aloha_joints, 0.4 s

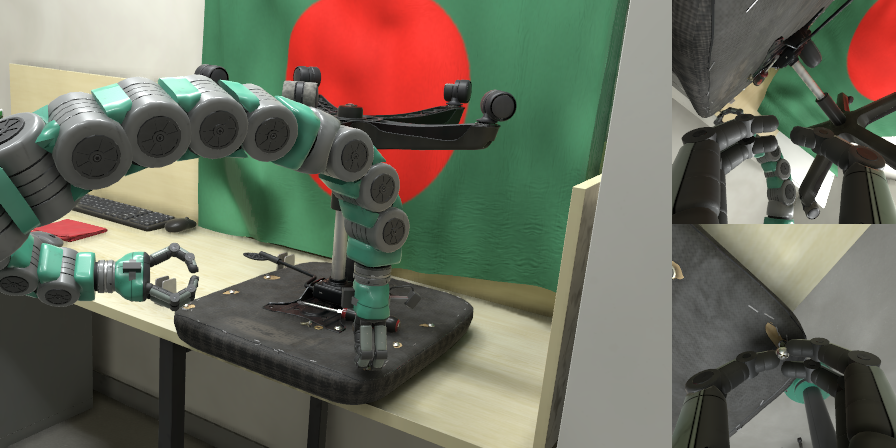R joints 15 19 12 12 -14 24 114, 648 -581 74, 0 0 -100, -83 -55 0, 3, tips 0 -13 130, 12 10 131, -12 4 129. L joints -9 17 -29 29 5 -30 -101, 680 -235 153, 58 -82 1, 58 42 70, 11, tips 0 15 130, 12 -13 131, -12 -14 131. Camera -406 -931 591, 90 36 -25, 39 -92 7
[-0.161, 0.292, -0.513, 0.513, 0.093, -0.529, -1.760, 0.09, 0.000, 0.015, 0.130, 0.012, -0.013, 0.131, -0.012, -0.014, 0.131, 0.263, 0.333, 0.217, 0.212, -0.244, 0.421, 1.997, 0.02, 0.000, -0.013, 0.130, 0.012, 0.010, 0.131, -0.012, 0.004, 0.129]

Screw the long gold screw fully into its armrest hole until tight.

[-0.161, 0.292, -0.512, 0.513, 0.093, -0.529, -1.760, 0.09, 0.000, 0.015, 0.130, 0.012, -0.014, 0.131, -0.012, -0.014, 0.131, 0.224, 0.335, 0.240, 0.206, -0.269, 0.423, 2.568, 0.05, 0.000, -0.014, 0.130, 0.012, 0.013, 0.131, -0.012, 0.005, 0.128]
